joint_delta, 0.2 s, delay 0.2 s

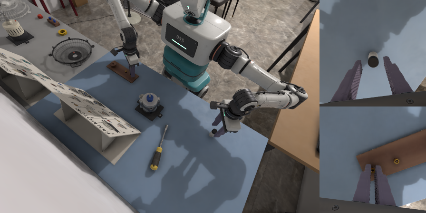R joints 131 34 -126 123 -65 65 -87, 359 -146 982, 0 0 -100, -36 -93 0, 9. L joints 103 92 -84 123 100 -106 -14, 313 415 1024, 0 0 -100, -72 -69 0, 47. Torso joints 369. Base. Camera 757 398 1715, -41 -32 -85, -70 71 8

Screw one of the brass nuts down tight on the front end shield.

R537448558438592551485491 L500501500499500500499500 B500500500
